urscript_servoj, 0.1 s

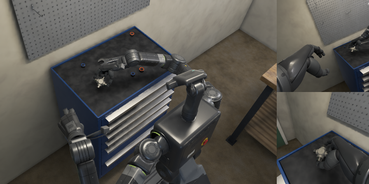R joints 83 19 -63 96 64 -66 54, 518 89 85, -8 43 -90, 89 43 13, 42, tips 14 12 124, 15 92 126, 6 45 62, -10 43 56, -22 41 51. L joints 113 110 -51 119 117 -74 20, 285 403 282, 42 -35 -83, -89 3 -46, 52, tips 15 -14 124, 24 -80 125, 6 -81 125, -10 -40 67, -22 -39 60. Torso joints 254. Base. Camera -267 703 1248, 41 -48 -78, -68 -73 10
servoj([1.4555, 0.3331, -1.1009, 1.6697, 1.1222, -1.1578, 0.9368]) # right
rq_move(144) # right
set_thumb([0.014, 0.012, 0.124]) # right
set_index([0.015, 0.092, 0.126]) # right
set_middle([0.006, 0.045, 0.062]) # right
set_ring([-0.010, 0.043, 0.056]) # right
set_little([-0.022, 0.041, 0.051]) # right
servoj([1.9714, 1.9226, -0.8964, 2.0825, 2.0493, -1.2831, 0.3523]) # left
rq_move(118) # left
set_thumb([0.015, -0.014, 0.124]) # left
set_index([0.024, -0.080, 0.125]) # left
set_middle([0.006, -0.081, 0.125]) # left
set_ring([-0.010, -0.040, 0.067]) # left
set_little([-0.022, -0.039, 0.060]) # left
set_torso([0.254])
set_base([0.000, 0.000, 0.0000])

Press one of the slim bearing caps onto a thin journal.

servoj([1.5139, 0.3044, -1.1341, 1.5697, 1.1418, -1.1433, 0.7565]) # right
rq_move(185) # right
set_thumb([0.017, 0.031, 0.122]) # right
set_index([0.016, 0.073, 0.126]) # right
set_ring([-0.010, 0.044, 0.056]) # right
set_little([-0.021, 0.041, 0.051]) # right
servoj([2.0109, 1.8617, -0.9390, 2.0813, 2.0722, -1.2855, 0.2405]) # left
rq_move(117) # left
set_thumb([0.015, -0.013, 0.124]) # left
set_little([-0.021, -0.039, 0.060]) # left
set_base([0.000, 0.000, -0.0002])
